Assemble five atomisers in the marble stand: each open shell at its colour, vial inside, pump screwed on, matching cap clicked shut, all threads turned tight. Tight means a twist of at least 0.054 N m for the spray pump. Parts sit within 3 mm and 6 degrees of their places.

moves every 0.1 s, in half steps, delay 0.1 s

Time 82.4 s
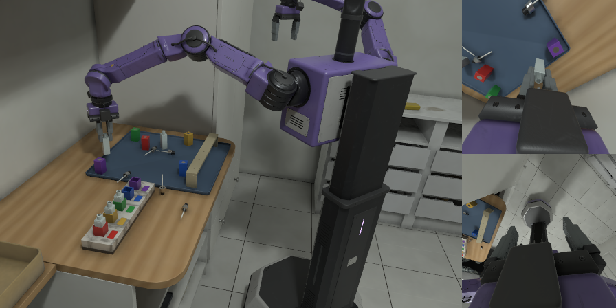C528 R560580657500600500584500554094e640549651 L401652547500600500410500457021e479562553

L573484368499544498500e529430461
L575490365498546499500
L577492365498546501500
L577492366498546501500
L579492366499544498500
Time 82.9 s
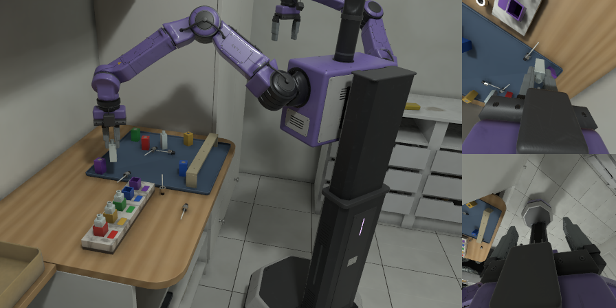C528 R560580657500600500584500554094e640549651 L415648521499600500401499486021e484549544

L577492366499544498500
L576496369499544498500
L560514396499536498500
L544534426499526498500
L524536460
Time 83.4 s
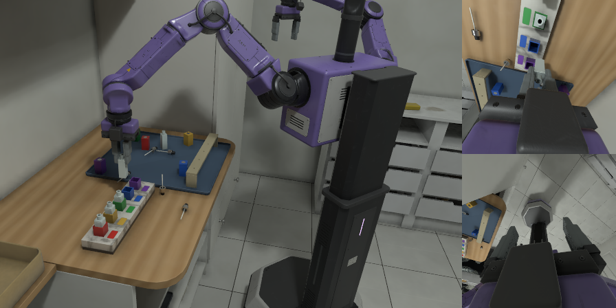C528 R560580657500600500584500554094e640550651 L429648496500600501401500514021e486543530

hold
L503510495
hold
hold
hold
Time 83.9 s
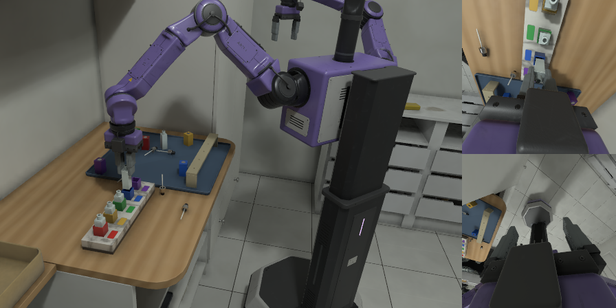C528 R560580657500600500584500554094e640550651 L431652493501600500402501518021e485545528

L500502500
L500506500501498502500
L500510500501496502500
L502512499
L500512500
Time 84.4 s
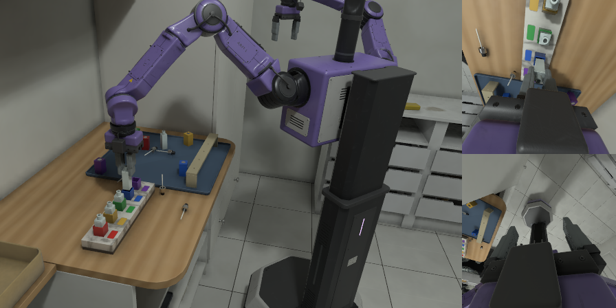C528 R560580657500600500584500554094e640550651 L431653493500600500401500517021e485545528

L500514500
L500514500
L500514500
L502514499
L500514500
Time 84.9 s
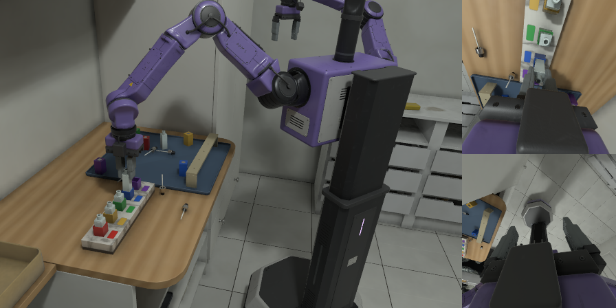C528 R560580657500600500584500554094e640550651 L431656493500600500401500516021e484546527

L500516500
L500516500
L500516500
L500514500
L500514500
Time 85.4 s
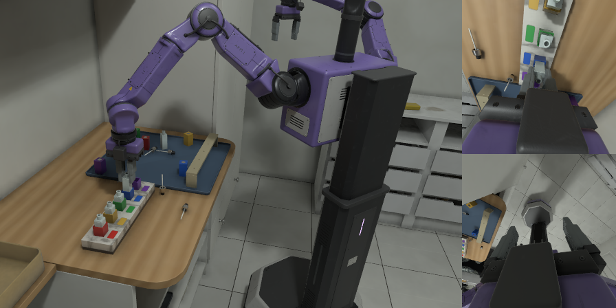C528 R560580657500600500584500554094e640550651 L431659493500600500401500516021e482548527

L500514500
L500516500
L500516500
L500516500
L500514500
